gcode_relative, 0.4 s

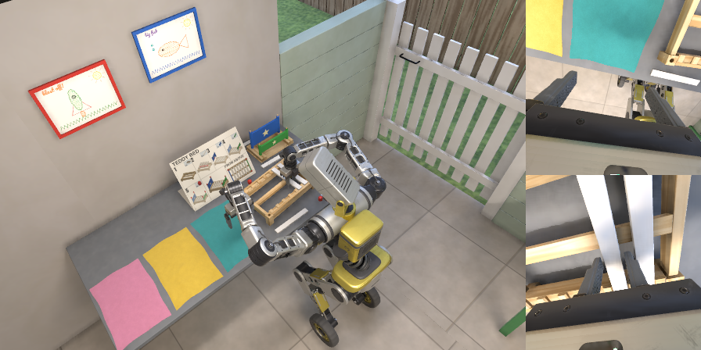R 435 -31 79, 0 0 -100, 9 -100 0, 35. L 308 371 248, 0 0 -100, 0 -100 0, 110. Base. Camera -560 806 1606, 55 -37 -75, -62 -78 -7

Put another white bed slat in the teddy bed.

T1 G91 G1 X4.8 Y-12.2 Z30.0
